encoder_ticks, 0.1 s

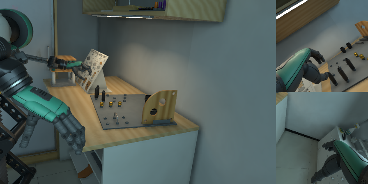R joints -4 54 42 103 64 -87 -12, 401 -548 1035, 0 0 -100, 100 0 0, 96, tips 15 -12 123, 21 106 124, 4 106 125, -13 107 122, -28 104 102. L joints -59 36 40 130 -7 -4 61, 370 438 955, 67 3 -74, -74 -9 -67, 36, tips 15 -21 125, 23 -72 126, 6 -72 125, -10 -41 66, -21 -39 59. Torso joints 302. Base. Camera 520 -1010 1303, 12 95 -29, 99 -10 8
1998,2659,2530,3217,2777,1056,1909,96,15,-12,123,21,106,124,4,106,125,-13,107,122,-28,104,102,1381,2459,2498,3524,1971,2004,2745,36,15,-21,125,23,-72,126,6,-72,125,-10,-41,66,-21,-39,59,302,0,0,2048

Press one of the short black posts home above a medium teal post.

1998,2659,2529,3216,2777,1056,1908,96,15,-12,123,21,106,124,4,106,125,-13,107,122,-28,104,102,1383,2634,2484,3548,2062,1782,2781,36,15,-21,125,23,-71,125,6,-72,125,-10,-41,66,-21,-39,60,302,0,0,2048
